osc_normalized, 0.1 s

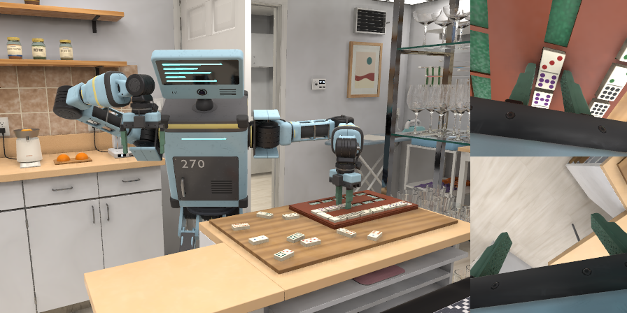R 396 -173 263, 0 0 -100, 0 100 0, 110. L 276 517 40, -1 0 -100, 86 50 0, 36. Base. Camera 1624 155 470, -98 -2 -18, -2 100 -1

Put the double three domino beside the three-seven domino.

[0.000, 0.000, 0.000, 0.000, 0.000, 0.000, -1.00, 0.000, 0.000, 0.022, 0.000, 0.000, 0.000, 0.35, 0.000, 0.000, 0.000]
